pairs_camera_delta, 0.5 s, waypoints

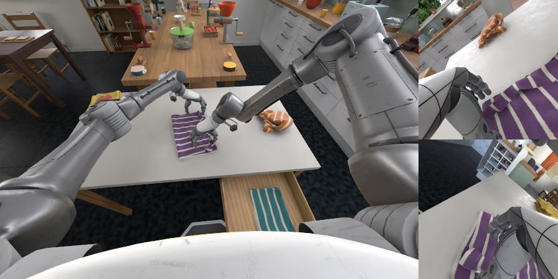R -20 14 691, 0 60 80, -98 15 -11, 80, tips 11 3 134, 25 99 136, 6 99 135, -12 100 131. L -82 -165 829, 1 61 80, -97 20 -14, 73, tips 11 -6 134, 25 -95 135, 7 -96 135, -11 -96 132. Base. Camera 1414, 0 -60 -80

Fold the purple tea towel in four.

R: position x=-6 y=+3 z=+3 rotation rx=-0.1 ry=-2.1 rz=-2.8 grip=+1 thumb thumb_x=+0 thumb_y=+0 thumb_z=+0 index index_x=+0 index_y=+0 index_z=+0 middle middle_x=+0 middle_y=+0 middle_z=+0 ring ring_x=+0 ring_y=+0 ring_z=+0 | L: position x=+0 y=+1 z=+1 rotation rx=+0.0 ry=+0.0 rz=+0.0 grip=+1 thumb thumb_x=+0 thumb_y=+0 thumb_z=+0 index index_x=+0 index_y=+0 index_z=+0 middle middle_x=+0 middle_y=+0 middle_z=+0 ring ring_x=+0 ring_y=+0 ring_z=+0 | base forward=+0 left=+0 turn_left=+0.0
